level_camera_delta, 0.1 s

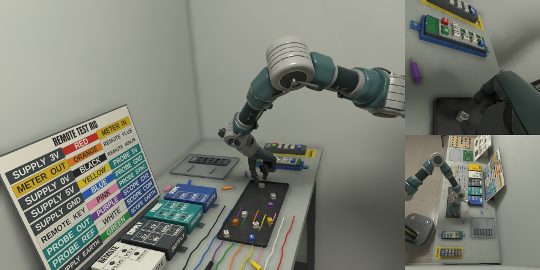R 153 519 1028, 0 100 0, 83 0 56, 9, tips 15 30 124, 15 64 126, 6 43 74, -10 40 66, -22 39 59. Base. Camera 561, -3 32 95, 100 10 0

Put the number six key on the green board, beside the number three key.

R505512499500500500499t500500500i500499500m500500500r500501500l500500499 B500500500
